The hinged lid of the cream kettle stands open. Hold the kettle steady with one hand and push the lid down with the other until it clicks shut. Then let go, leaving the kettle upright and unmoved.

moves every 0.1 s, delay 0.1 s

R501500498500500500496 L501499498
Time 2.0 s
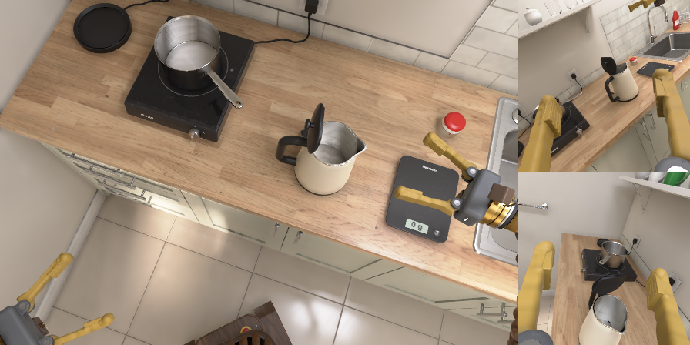C570 R565658311417508555556502583100e617695213 L436661262578507562561512422100e362631160

R499500501501501500500 L500499498
R496502507502504500488
R490507515504509499500
R483514523506514498487
R475524524508517498500
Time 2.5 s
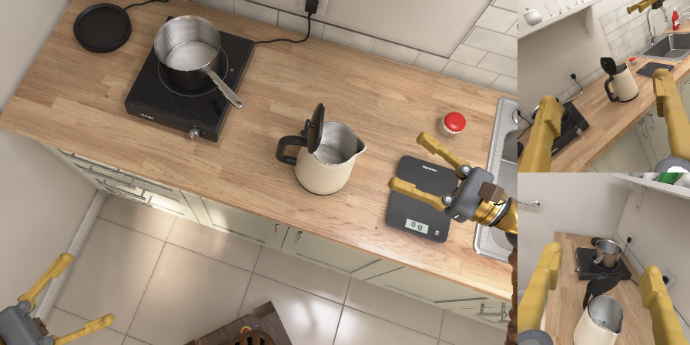C570 R562661315422507562563498578076e617695213 L436661262578507562561512422100e362631160

R468533521508518499489
R467539512507517500500
R471541502506514502500e505490507
R474541495505511502493e492513508
R473545493503510503500e472543509
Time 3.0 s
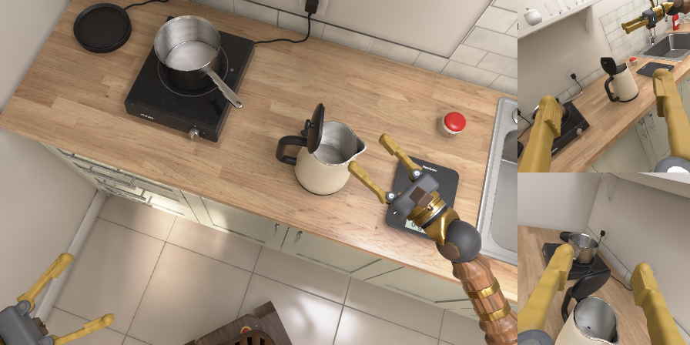C570 R549676322439501579579491561058e617695208 L436661262578507562561512422100e362631160

R471549494501510503493e454562509
R472549497500510504500e445567508
R474545499499510503500e448556509
R478543500498510503496e462537513
R481543501497510502500e475523517
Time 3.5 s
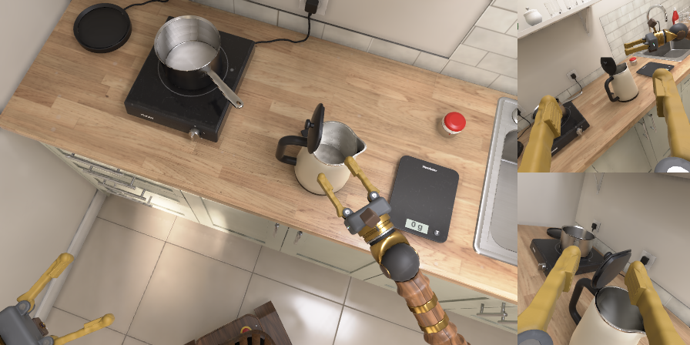C570 R538696321451499587587495548048e601715204 L436661262578507562561512422100e362631160

R483543502497510502500e483515522
R482544505496511502500e485513528
R480549509495512502500e483513535
R479553514495514501500e479514543
R479555518494515501500e476514550
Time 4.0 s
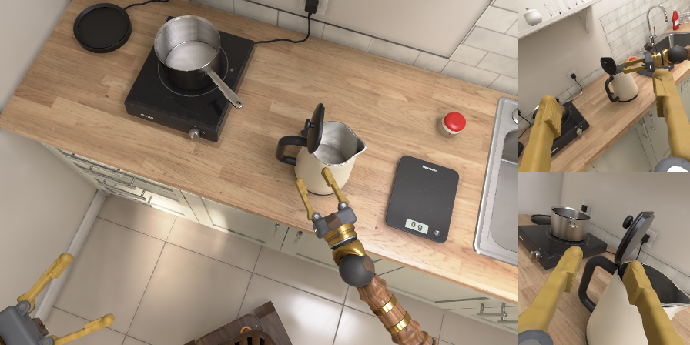C570 R529717325467504594594500533047e595720209 L436661261578507562561512422100e362631160

R481550518494514500500e475511551
R487534512e481507542
R494517505e487503530
Re491502520
hold
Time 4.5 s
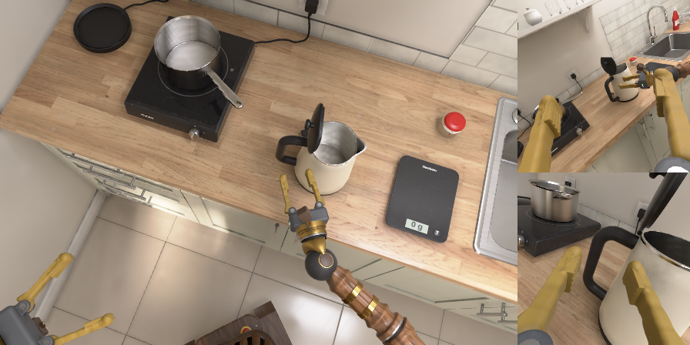C570 R524730330479508597598502521047e590723219 L436661261578507562561512422100e362631160

hold
hold
R501500498500501500500
R502499498
R504495496498499499500e505493522
R508488493495497498500e520480528
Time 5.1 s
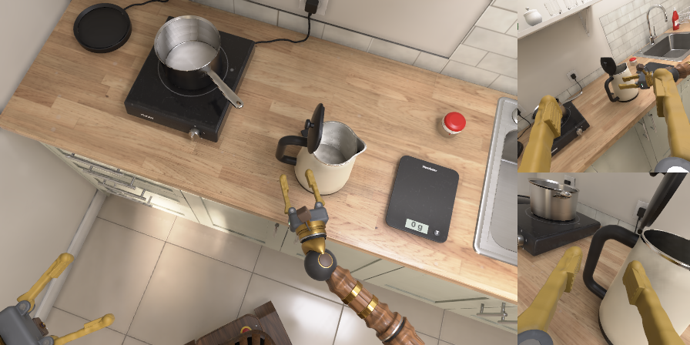C570 R524729330479510597598501521047e591722220 L436661262578507562561512422100e362631160

R515478489491493496500e539460536
R521469484487491494500
R526462479483489492500
R529459475482488492500e555398540
R525461476483489493500e541398534
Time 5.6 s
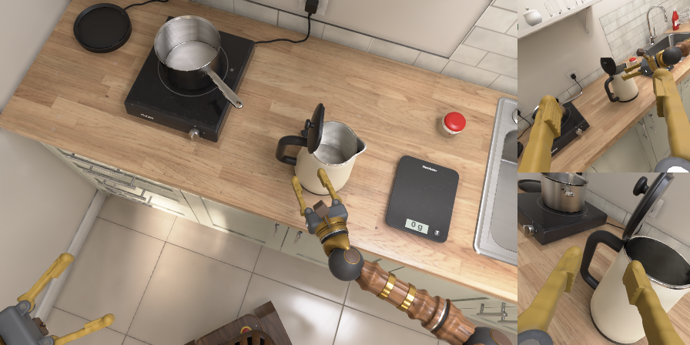C570 R532717324469529590594499533047e615693230 L436661262578507562561512422100e362631160

R517468480486490494500e523418526
R512473483488492495500e511447516
R511475485489493496500
R508479487490496497500
R503487489491500496500
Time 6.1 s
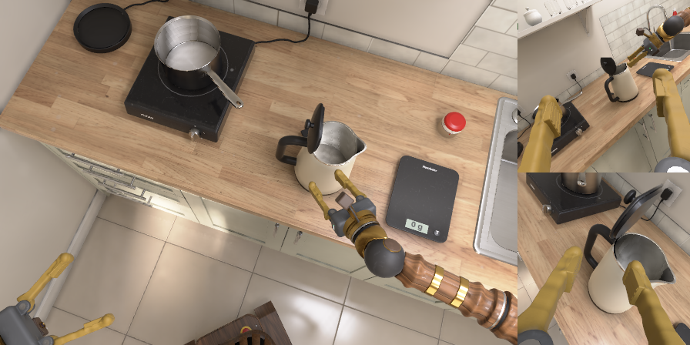C570 R538706318462547580590498544047e623673228 L436661262578507562561512422100e362631160

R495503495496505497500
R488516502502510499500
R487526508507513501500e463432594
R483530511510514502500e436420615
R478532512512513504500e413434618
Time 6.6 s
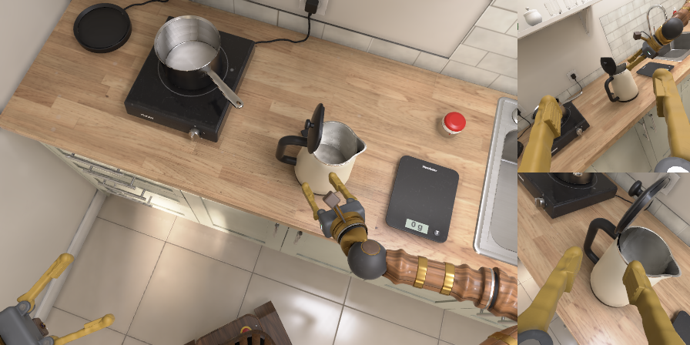C570 R534713320475546585595495530047e617659249 L436661262578507562561512422100e362631160

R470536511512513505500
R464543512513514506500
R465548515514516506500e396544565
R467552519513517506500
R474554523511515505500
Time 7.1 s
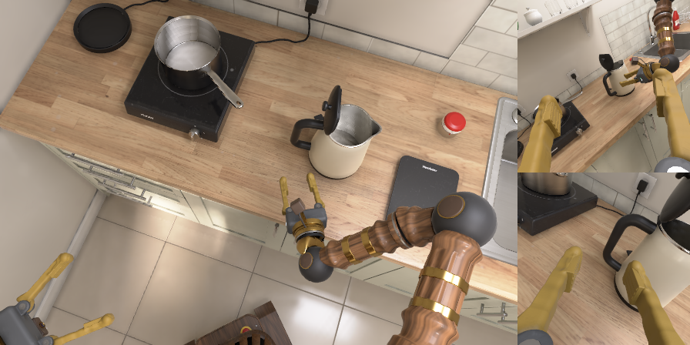C570 R520733329495526596600498506047e579661283 L436661262578507562561512422100e362631160

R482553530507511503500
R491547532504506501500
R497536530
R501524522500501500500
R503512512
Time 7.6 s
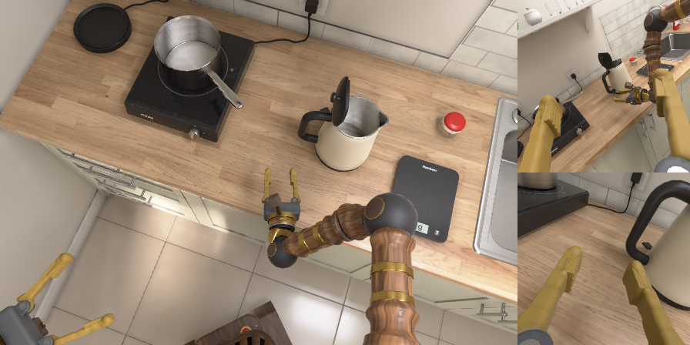C570 R516749340501520598600500499047e562676285 L436661262578507562561512422100e362631160

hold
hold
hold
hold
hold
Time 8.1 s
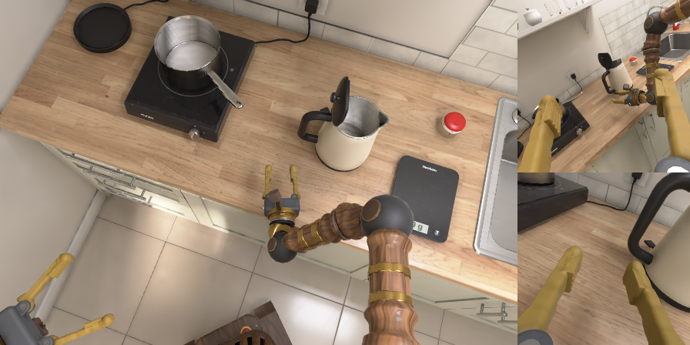C570 R517751342502521598600500498047e562677285 L436661262578507562561512422100e362631160

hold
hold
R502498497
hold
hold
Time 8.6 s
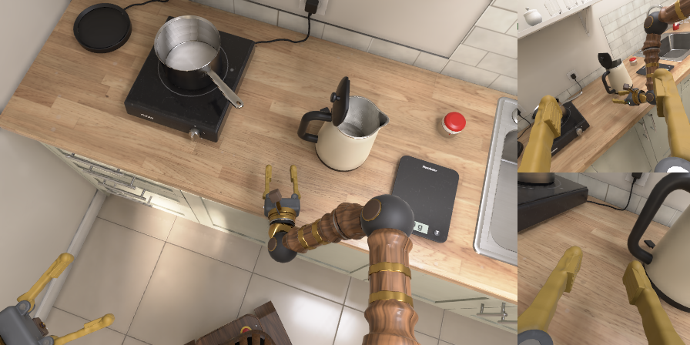C570 R517750342502521598600500498047e562677285 L436661262578507562561512422100e362631160

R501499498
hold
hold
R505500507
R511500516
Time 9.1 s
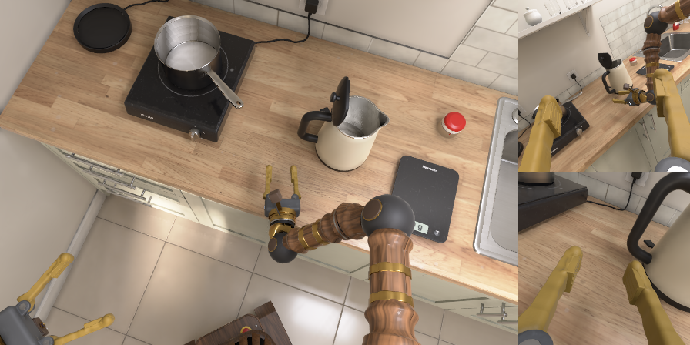C570 R517750342501521598600500498047e562677285 L436661262578507562561512422100e362631160

R519501529
R525502539500499500500
R529503545
R530502548500498499500
R528503548
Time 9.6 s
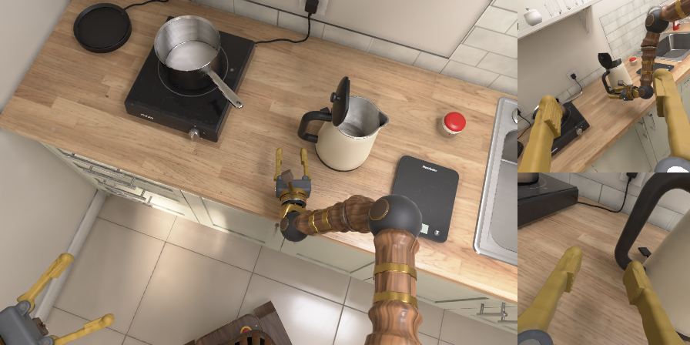C570 R527752359501521598600500499047e565676285 L436661262578507562561512422100e362631160

R524503546
R516503540
R508503531
R503501518
hold
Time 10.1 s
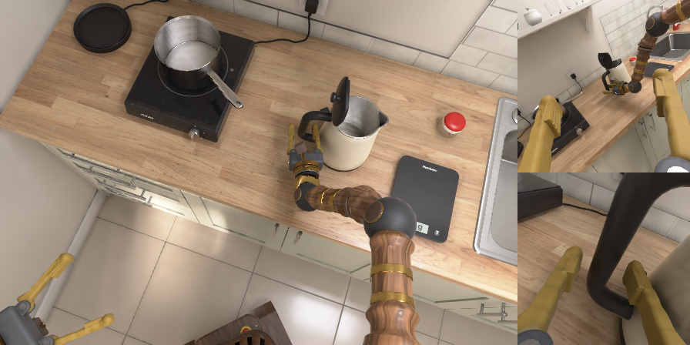C570 R533754375500520598600500500047e562679285 L436661262578507562561512422100e362631160

hold
R501498498500500500460
R501498498500500500460
R501498498500500500460
R501498498500500500466
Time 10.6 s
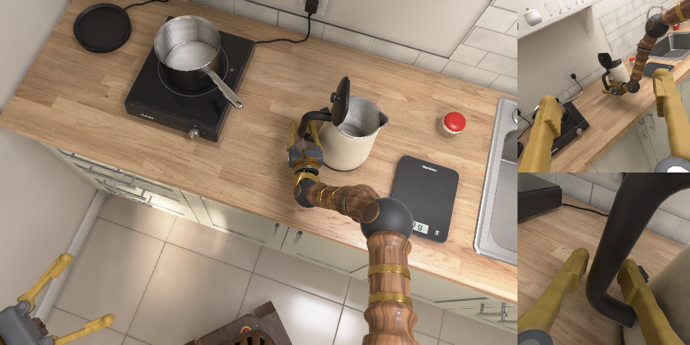C570 R533754376500521598600500500013e562679285 L436661262578507562561512422100e362631160

hold
hold
hold
hold
R501498494500497499500
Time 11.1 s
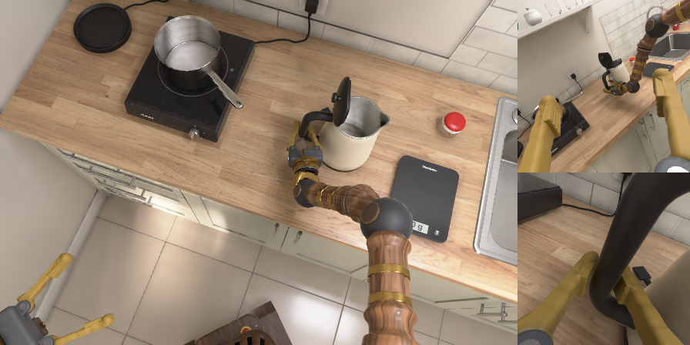C570 R533754376500521598600501500013e562679285 L436661262578507562561512422100e362631160

R499499491500494499500
R495499485501490499500
R491499479500486499500
R485499472500482498500
R481499466500479498500 L501500499500500500494
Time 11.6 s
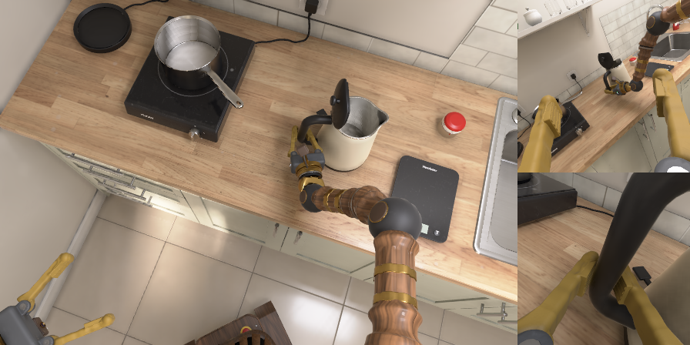C570 R529754369482521596598501519012e567677284 L436661262578507562561512422100e362631160

R473499462500477499500 L504504505500499502500
R467499459500477499500 L507508513500499503479
R461499458501480499500 L512516526500498506500
R457499459501483499500 L517522537500498508462
R453499461500486499500 L521527546499497510500
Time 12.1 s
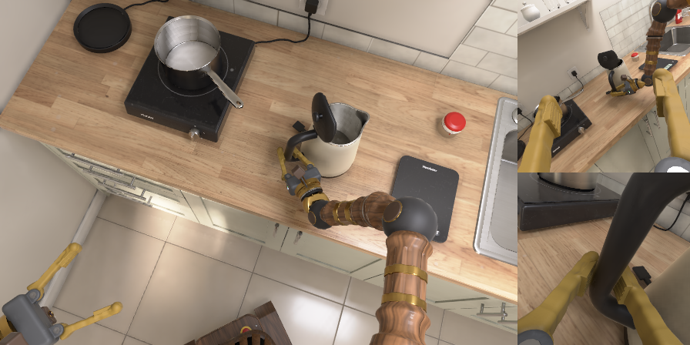C570 R516754355457521588590500544012e570674284 L439665269577512563561515422092e362632169

R451499464500489499500 L524529550499497510460
R450499467 L526530551499497510473
R448499471 L527531551500497511477
R446499476501501500500 L526532551500496511500
R445499481501504500500 L526532551500496511478
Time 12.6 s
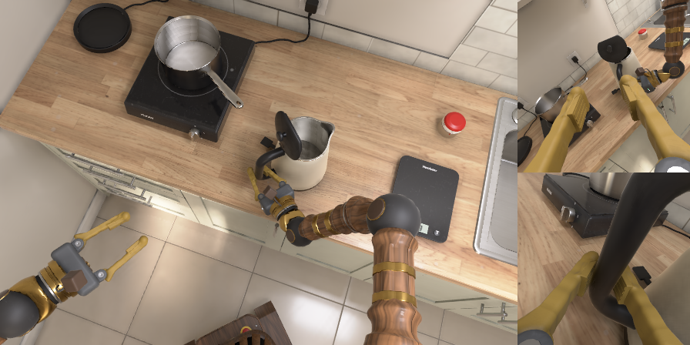C570 R492754342450521584586500551012e561676286 L450679294571525565561525424027e369638194

R444499488500509500500 L526532551499496511500
R445499495500513500500 L526532551499496511486
R448499504500517499500 L525532551499496511500
R454499512500520499500 L524532550500496512495
R463499519500522499500 L523533550500496512500
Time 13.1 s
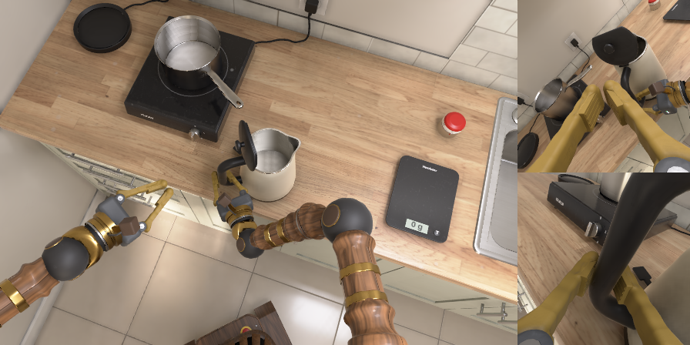C570 R470754343470521593595500531012e539683284 L459692317564537568559534427000e384643216

R474498523500523500500 L523533549500496512500
R485498523500522500500 L522532548500496512500
R494498521500520500500 L520528546500496511500
R499498516500515500500 L516521537500496509500
R502497511500510499500 L512514525501497507500
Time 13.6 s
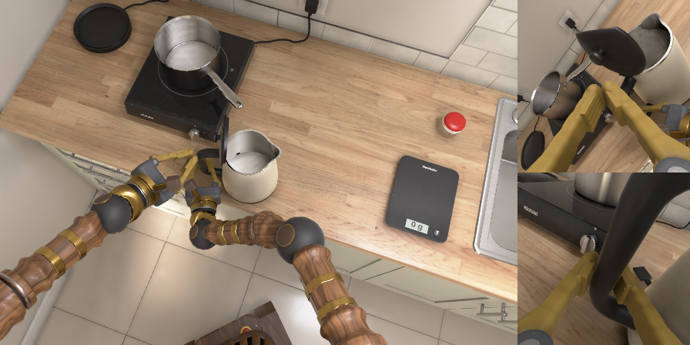C570 R464754352496521598600500504012e521690277 L467704336555546570557541428000e411642232

R503497505500506499500 L507507512
L502503503501498503500
hold
hold
hold
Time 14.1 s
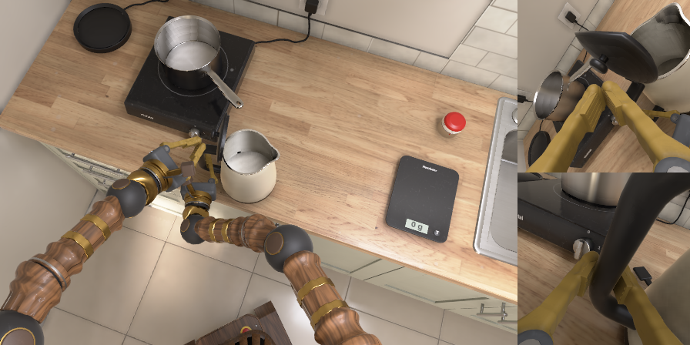C570 R464754354501521598600501498012e518691275 L469705341552547571556544429000e419642235

hold
hold
L499503492
hold
L499503492
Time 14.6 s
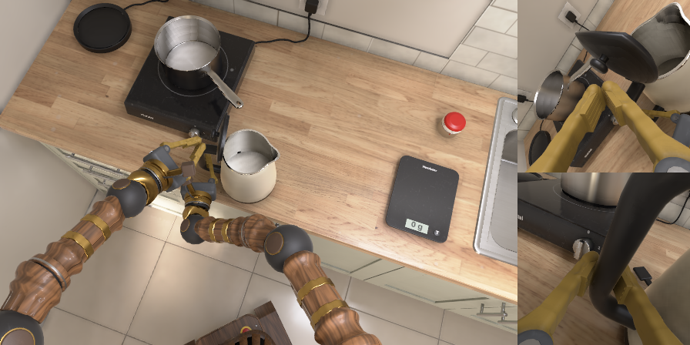C570 R464754354502521598600501498012e518691275 L469705340552547571556544429000e418642235

hold
hold
L507502492
L517502490
L530503487
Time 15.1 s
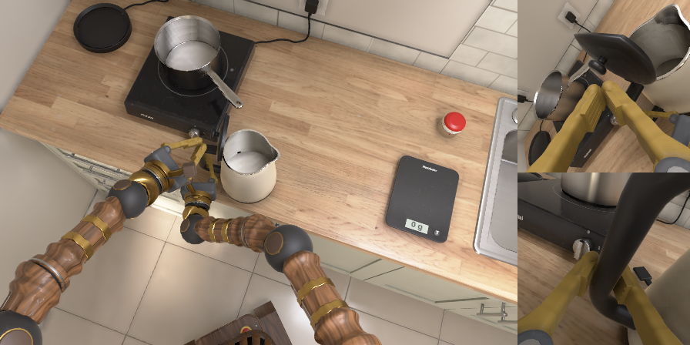C570 R464754354502521598600501498012e518691275 L472705340552547571556544430000e419642235

L539505485
L544509484499499499500
L545513484
L544520484
L540526484
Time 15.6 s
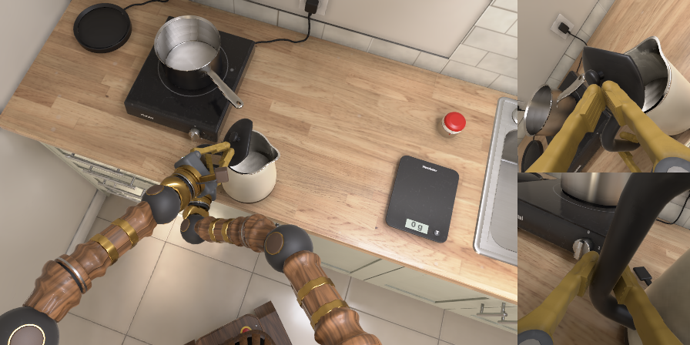C570 R464754354501521598600501498012e518691275 L490708337552548571556543430000e422650237

L535531484500500500500
L527532485
L519531486
L512528487
L507523487
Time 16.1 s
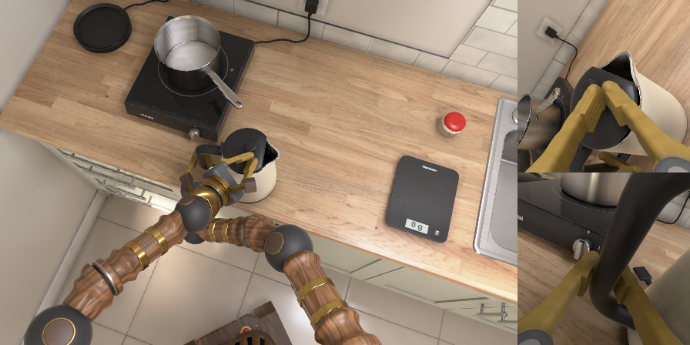C570 R464754354502521598600501498012e518691275 L499718336552547571556544430000e428664237

L504520487
R502498497 L503518487
hold
hold
hold
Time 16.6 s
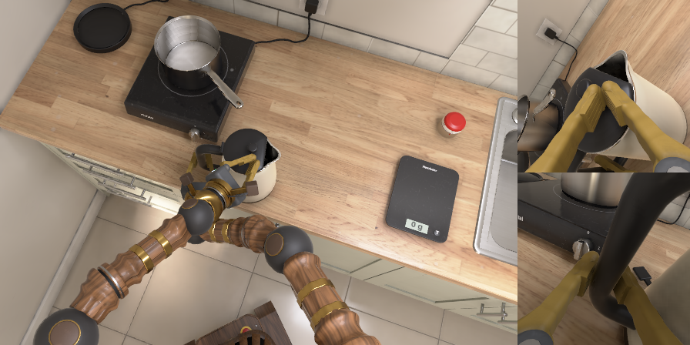C570 R464754354501520598600501499012e518691275 L499719336552545572557545431000e428667237

L503510487
L502502486
L500488481
R502498497500499498500 L497474474498500501510
R502498494500497499500 L491469462499500500508
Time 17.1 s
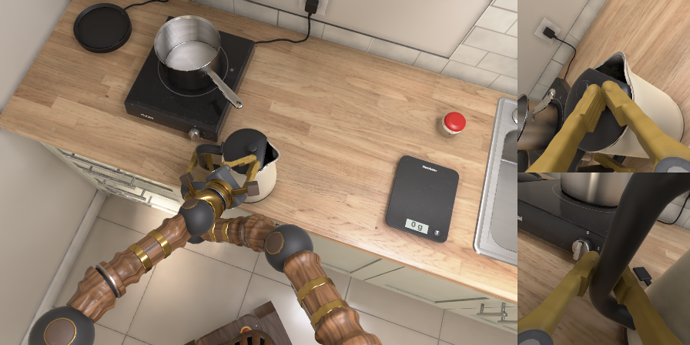C570 R464754354501520598600500499012e518691275 L498713333551547572557544431010e424664237

R502498491500495499500 L487475450500500500523
R503499486500491499500 L483482443
R504499481500487498500 L482485440500501500540
R508499475500483498500 L482488440500501500531
R512500472500480498500 L484491443500501500540
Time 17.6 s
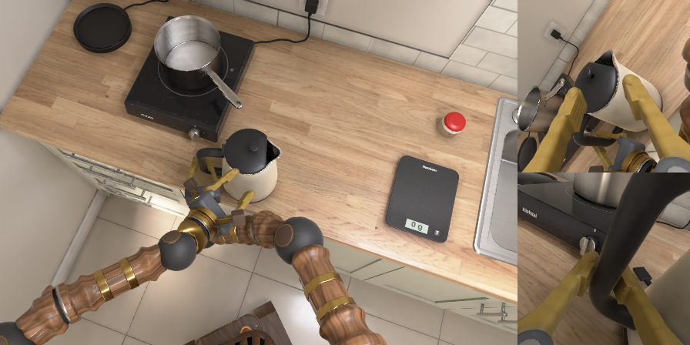C570 R464754349487520597599501513012e525688280 L491706313551546572557544431057e403664229

R520500472500479498500 L487495453500500501540
R528500473500478499500 L491496464500500501532
R539500477501478498500e542485510 L496499478
R548500484501479499500e543484508 L499500488
R554500492501483498500
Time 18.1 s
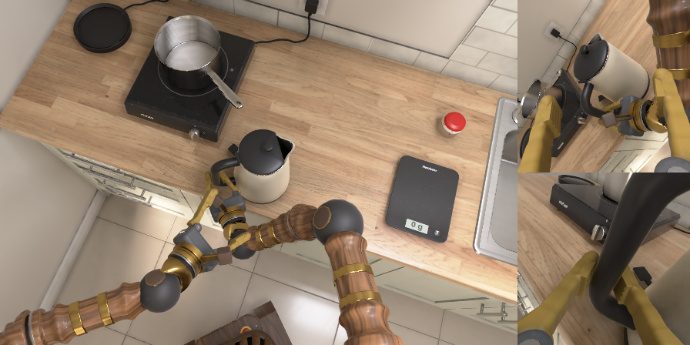C570 R476754339457520588590501543013e545680286 L486704300551546573557545431100e394666224

R556499500501487498500
R557499508501491498500
R556498515501494498500
R554498521501498498500
R553497526501501498500
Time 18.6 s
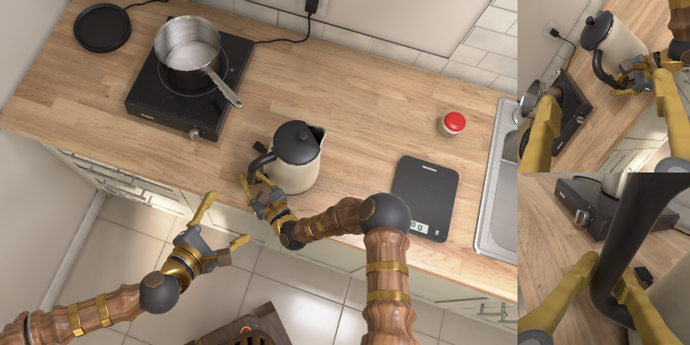C570 R498755343445521581583502556012e563675286 L486704300551546572557545431100e393666224

R550497530501505498500
R548497532501509498500
R545497535501513498500
R544496537501517498500
R539496537501519498500
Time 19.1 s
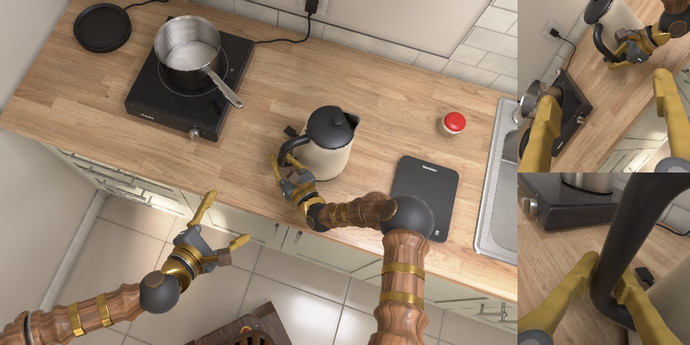C570 R518755357457521588590501544012e570674284 L486704300551546572557545431100e393666224

R535496536501521498500
R529496534501523498500
R524496531501523498500
R518497525500521498500
R514496520500518498500
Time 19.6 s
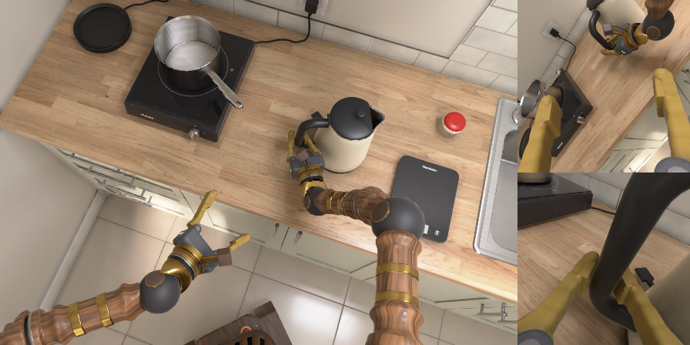C570 R530754373489521597599501511011e565678284 L486704300551546572557545431100e393666224

R510496514500513498500
R507496508500510498500
R504496503
hold
hold
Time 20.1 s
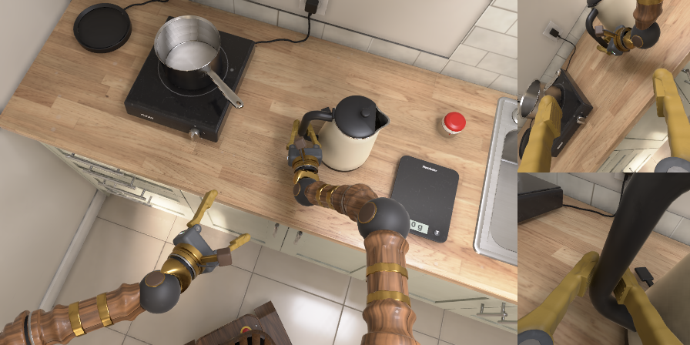C570 R532754377500521598600501500011e561680285 L486704300551546572557545431100e393666224

hold
R501497497
hold
hold
L502501496
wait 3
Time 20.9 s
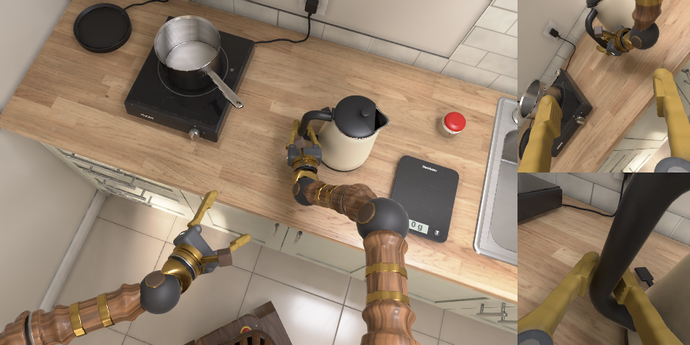C570 R532754377500521598600501500011e560680285 L487705300551546572557545431100e393666224

hold
R501496497500500498535
hold
hold
R502500496
R502500497500500500500
